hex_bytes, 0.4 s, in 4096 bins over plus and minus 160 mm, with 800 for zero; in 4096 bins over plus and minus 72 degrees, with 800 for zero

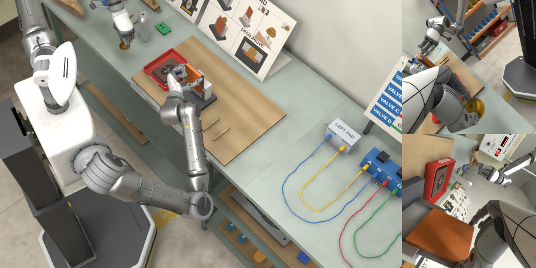R -10 1491 1186, 71 14 69, -69 -7 72, 53, tips 11 3 134, 17 97 135, 7 48 68, -11 47 60. L -295 1563 1397, 0 100 0, -53 0 85, 13, tips 15 -29 134, 16 -68 136, 7 -48 68, -11 -47 60. Base. Camera 1677, 2 85 52, 100 -2 0

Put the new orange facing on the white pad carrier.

9F57DC850801822807A1C80D7F4801800800800800800800800800800800800800800800800FFF800800800800800800800800800800800800800800800
